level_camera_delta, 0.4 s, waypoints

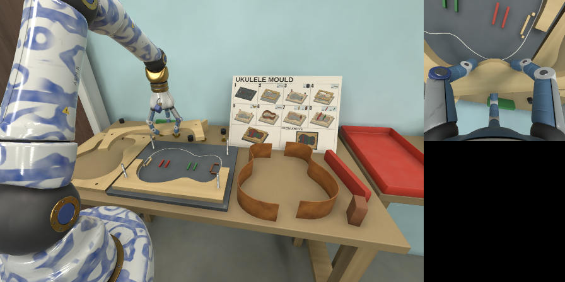R -190 344 690, -1 100 0, -90 -1 43, 74, tips 0 -42 146, 34 21 146, -46 25 146. Base. Camera 463, -2 51 86, 100 4 0

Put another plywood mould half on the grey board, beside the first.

R622515480499543500485t500518495i474492492m532482492 B500500500
